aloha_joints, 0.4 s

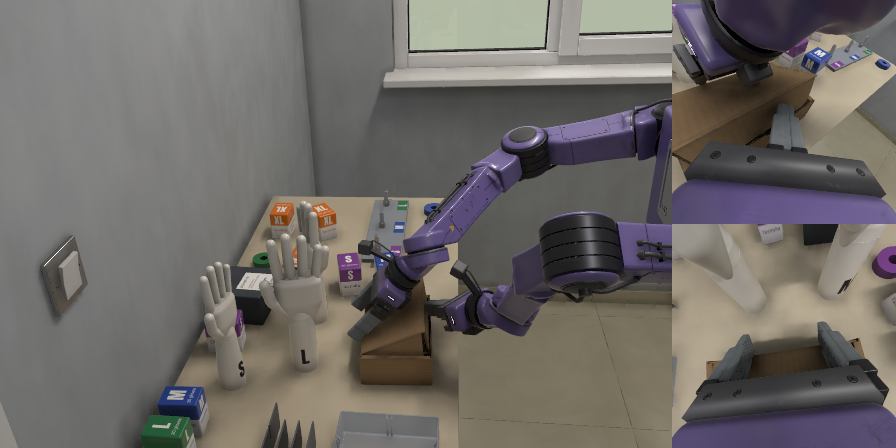R joints 79 11 80 67 26 66 54, 685 -13 74, 65 3 -76, 5 -100 0, 90. L joints 105 19 39 110 -31 45 125, 536 -25 96, 66 -61 -44, -68 -73 2, 0. Torso joints 769. Base. Camera 507 1106 896, 16 -87 -47, -99 -15 -6
[1.836, 0.333, 0.678, 1.911, -0.550, 0.778, 2.180, 0.00, 1.372, 0.201, 1.401, 1.174, 0.460, 1.144, 0.944, 0.95, 0.769, 0.000, 0.000, 0.000]

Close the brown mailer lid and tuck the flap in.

[1.818, 0.324, 0.675, 1.900, -0.551, 0.792, 2.175, 0.00, 1.364, 0.220, 1.385, 1.219, 0.381, 1.125, 1.020, 0.95, 0.769, 0.000, 0.000, 0.000]
